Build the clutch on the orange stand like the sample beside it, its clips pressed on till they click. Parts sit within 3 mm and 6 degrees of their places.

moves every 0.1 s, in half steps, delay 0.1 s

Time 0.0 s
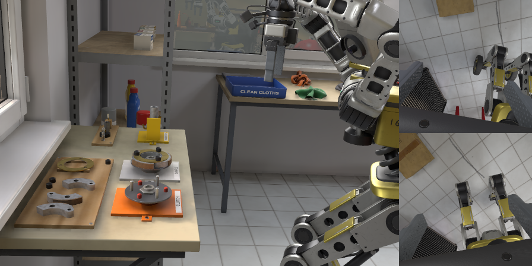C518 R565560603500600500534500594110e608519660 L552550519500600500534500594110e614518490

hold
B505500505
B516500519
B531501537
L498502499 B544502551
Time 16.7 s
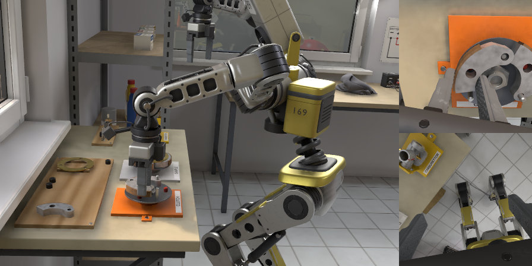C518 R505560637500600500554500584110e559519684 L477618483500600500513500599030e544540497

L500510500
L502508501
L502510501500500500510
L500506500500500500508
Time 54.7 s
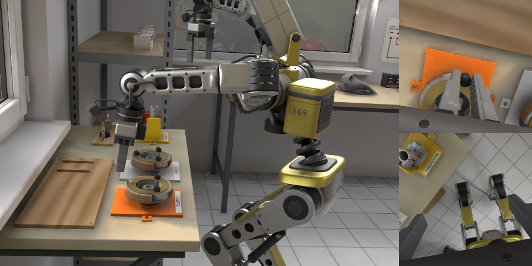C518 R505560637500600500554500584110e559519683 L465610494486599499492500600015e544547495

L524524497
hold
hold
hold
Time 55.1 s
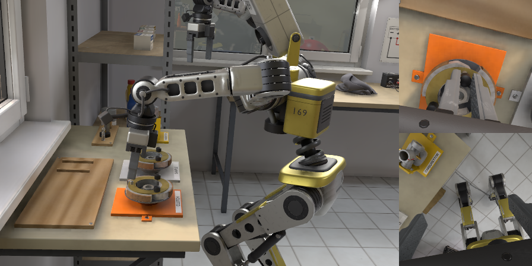C518 R505560637500600500554500584110e559519683 L468613494486599499492500600015e546547495

L498504499
L498508499
L500514500
L500516500
L500518500
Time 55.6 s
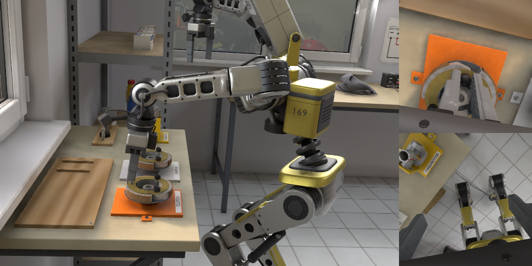C518 R505560637500600500554500584110e559519683 L468615494486599499492500600015e546547494

L500520500
L500518500
L500524500
L500528500
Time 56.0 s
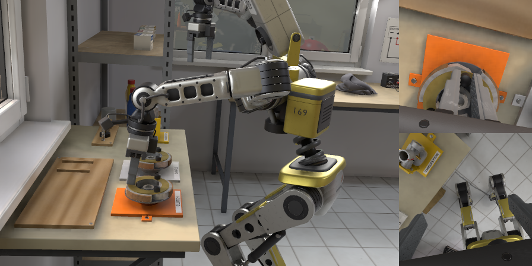C518 R505560637500600500554500584110e559519683 L467617494485599499492500600015e546548494

hold
hold
hold
L502524501
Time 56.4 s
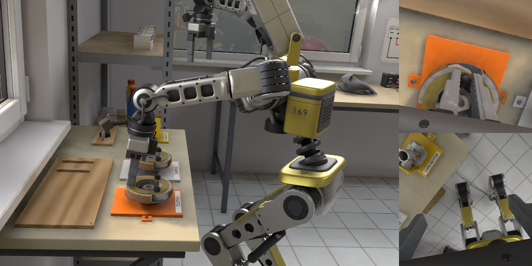C518 R506560637500600500554500584110e559519683 L467617494485599498492500600015e546548494

hold
L502522501
L502514501
L502504501
L502498501
L500496500
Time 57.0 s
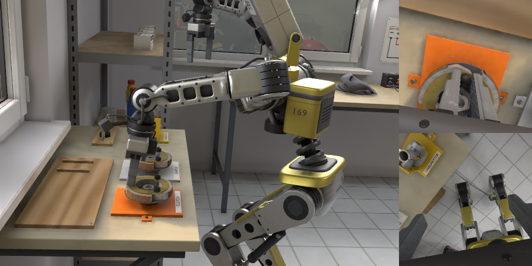C518 R505560637500600500554500584110e559519683 L467617494486599499492500600015e546548494

hold
hold
L500500500
hold
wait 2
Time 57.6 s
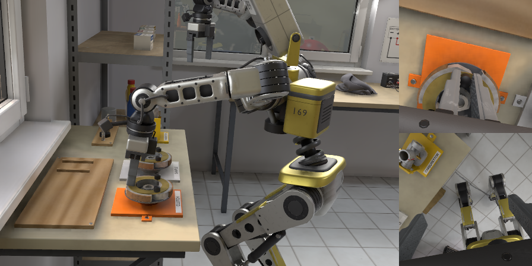C518 R505560637500600500554500584110e559519683 L467617494486599499492500600015e546548494

L500500500500500500512
hold
L500498500
L500484500
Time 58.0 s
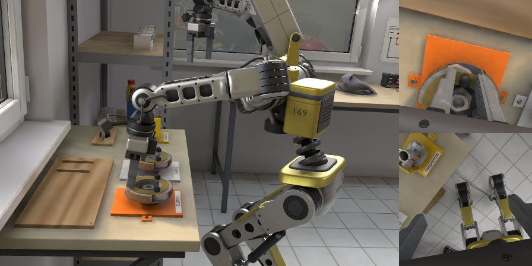C518 R505560637500600500554500584110e559519683 L467617494486599499492500600027e546548494

L502466501
L508448505500500493500
L517436514502500482520
L524444518502500475500
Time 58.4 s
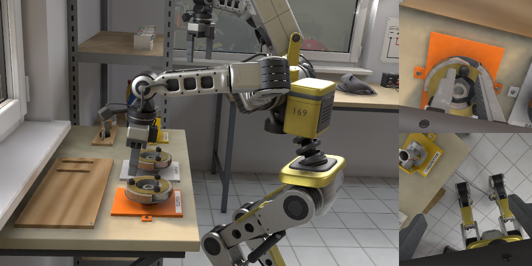C518 R505560637500600500554500584110e559519683 L469606495492600499492500600039e545544496

L529462521503500471528
L532474524504500469500
L532480524502500468519
L529484521503500471500
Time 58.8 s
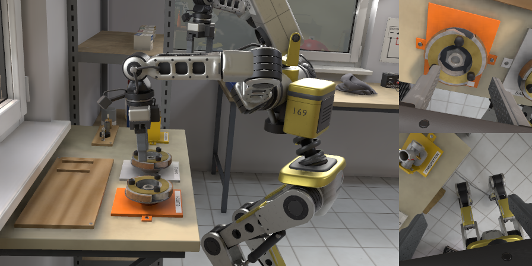C518 R505560637500600500554500584110e559519683 L475600499512599501492500600081e541541497

L524488518503500473500
L517494511501500484500
hold
L503500499501500498500
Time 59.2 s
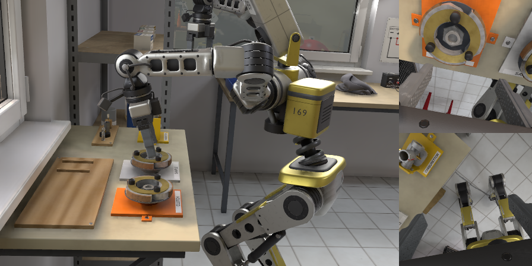C518 R505560637500600500554500584110e559519683 L480598503527596502492500600086e537539498

hold
hold
hold
hold
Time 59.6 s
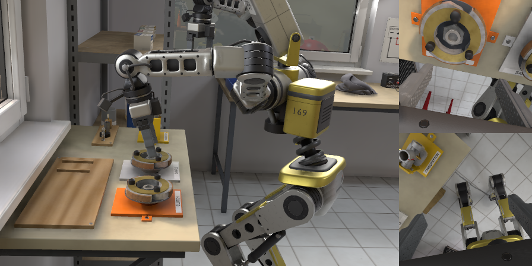C518 R505560637500600500554500584110e559519683 L480597502528596503492500600086e536539498

hold
hold
hold
hold
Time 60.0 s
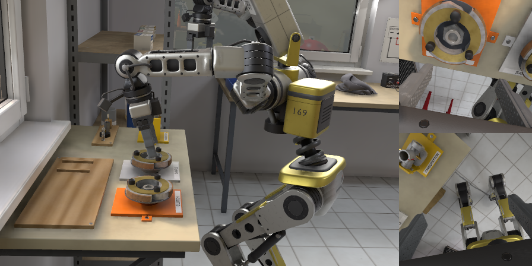C518 R505560637500600500554500584110e559519683 L480598502528596502492500600086e536539498

hold
hold
hold
hold
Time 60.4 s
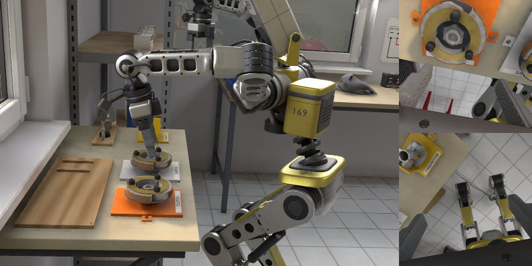C518 R505560637500600500554500584110e559519683 L480598502528596502492500600086e536539498

done
